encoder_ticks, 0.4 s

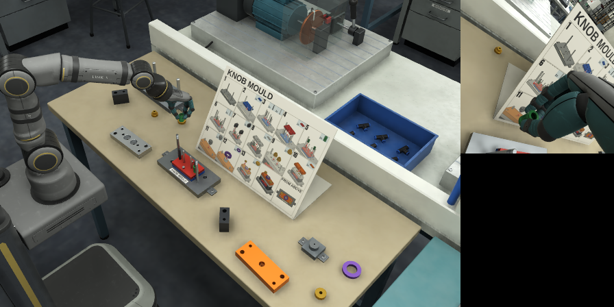R joints 17 -6 -9 114 2 34 -4, 443 -170 168, 0 0 -100, 92 -39 0, 7, tips 13 26 104, 18 47 106, 4 46 105. Torso joints 487. Base. Camera -242 -1083 1151, 49 50 -71, 72 -70 0
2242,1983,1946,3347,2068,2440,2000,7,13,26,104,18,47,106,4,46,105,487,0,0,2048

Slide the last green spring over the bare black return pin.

2248,1973,1824,3464,2252,2361,1695,0,14,38,101,17,37,102,4,43,104,487,0,0,2048
